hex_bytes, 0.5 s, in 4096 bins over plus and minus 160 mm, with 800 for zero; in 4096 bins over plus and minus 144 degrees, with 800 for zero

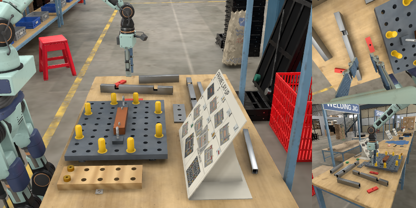R -136 555 1591, 0 100 0, -12 0 -99, 46. Base. Camera 1523, -1 42 91, 100 2 0

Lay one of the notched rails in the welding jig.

7FA4EBB117FE80280DAA5800800800
